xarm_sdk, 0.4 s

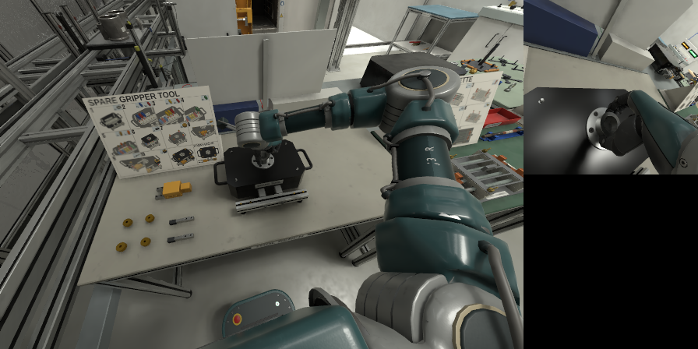R 546 -157 960, 1 1 -100, 71 -70 0, 39, tips 15 18 124, 24 72 125, 5 73 125, -10 43 55, -22 42 51. Base. Head -17 52. Camera 125 -25 1422, 59 -18 -79, -29 -96 0
arm.set_servo_cartesian([546.3, -157.4, 960.3, 180.0, -0.9, 45.3])
arm.set_gripper_position(346)
arm.move_thumb(14.9, 18.4, 124.1)
arm.move_index(23.8, 72.2, 125.5)
arm.move_middle(5.3, 72.8, 125.5)
arm.move_ring(-10.4, 43.2, 55.5)
arm.move_little(-22.0, 42.2, 50.6)
base.move(0.0, 0.0, 0.0)
head.move(-16.9, 52.0)

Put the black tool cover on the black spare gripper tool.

arm.set_servo_cartesian([545.7, -157.8, 960.7, 180.2, -0.8, 45.3])
arm.set_gripper_position(396)
arm.move_thumb(14.9, 15.4, 124.3)
arm.move_index(24.1, 75.8, 125.2)
arm.move_middle(5.5, 76.2, 125.7)
arm.move_ring(-10.6, 43.5, 55.4)
arm.move_little(-21.4, 41.7, 51.0)
base.move(0.2, 0.0, 0.0)
